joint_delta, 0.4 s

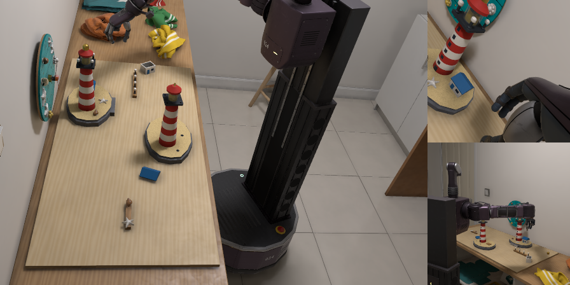R joints 96 65 -105 95 66 -52 44, 562 -330 213, 0 -2 -100, 100 -7 0, 33, tips 13 17 105, 20 62 105, 5 62 105, -8 34 56, -18 33 50. Torso joints 711. Base. Camera 1039 1088 1032, -44 -63 -64, -88 45 17

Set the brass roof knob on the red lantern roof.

R501498500502498497504499t500500500i500500500m500500500r499500500l500500500 B500427499
